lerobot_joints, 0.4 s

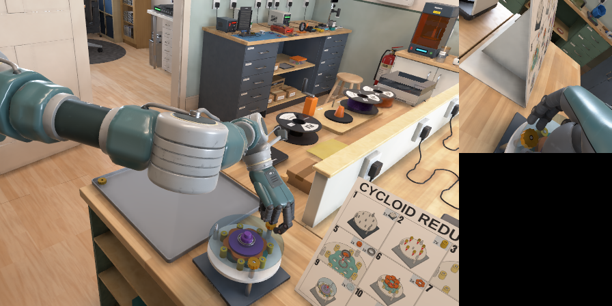R joints 92 67 -110 94 -122 93 -54, 501 -461 124, 0 0 -100, -7 -100 0, 32, tips 15 23 125, 24 70 126, 6 70 125, -10 39 64, -22 39 60. Torso joints 774. Base. Camera -46 -775 659, 65 56 -51, 70 -70 12
{"j1.pos": 92.0, "j2.pos": 66.7, "j3.pos": -110.3, "j4.pos": 93.6, "j5.pos": -121.8, "j6.pos": 92.6, "j7.pos": -54.5, "grip.pos": 33, "thumb_x.pos": 14.5, "thumb_y.pos": 23.3, "thumb_z.pos": 124.5, "index_x.pos": 23.6, "index_y.pos": 69.9, "index_z.pos": 125.6, "middle_x.pos": 5.9, "middle_y.pos": 70.2, "middle_z.pos": 125.2, "ring_x.pos": -9.9, "ring_y.pos": 39.3, "ring_z.pos": 64.5, "little_x.pos": -21.7, "little_y.pos": 39.1, "little_z.pos": 59.5, "t1.pos": 773.7, "forward.pos": 0.0, "left.pos": 0.0, "turn_left.pos": 0.0}

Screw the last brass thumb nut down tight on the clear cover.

{"j1.pos": 93.5, "j2.pos": 67.4, "j3.pos": -109.5, "j4.pos": 94.4, "j5.pos": -121.4, "j6.pos": 94.5, "j7.pos": -55.6, "grip.pos": 33, "thumb_x.pos": 13.8, "thumb_y.pos": 22.9, "thumb_z.pos": 124.3, "index_x.pos": 23.3, "index_y.pos": 70.2, "index_z.pos": 125.6, "middle_x.pos": 6.1, "middle_y.pos": 70.6, "middle_z.pos": 125.2, "ring_x.pos": -9.9, "ring_y.pos": 40.3, "ring_z.pos": 65.5, "little_x.pos": -21.5, "little_y.pos": 39.1, "little_z.pos": 59.7, "t1.pos": 773.7, "forward.pos": -0.1, "left.pos": 0.0, "turn_left.pos": 0.0}
